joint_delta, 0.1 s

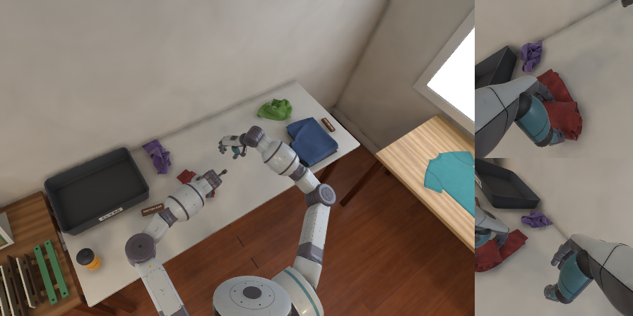R joints 116 57 -61 86 82 -73 0, 870 -381 169, 0 0 -100, 91 43 0, 50, tips 21 23 153, 29 94 155, 6 93 154. L joints 131 7 -96 82 69 -87 95, 803 -176 34, -18 -6 -98, -93 -31 19, 62, tips 21 -17 154, 30 -100 155, 6 -97 155. Torso joints 272. Base. Camera 142 183 1546, 41 -36 -84, -55 -83 8

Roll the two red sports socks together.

R500500500500500500500501t500500500i500499500m500500500 L497502505491507503489514t500507499i500494499m500492499 B500500500
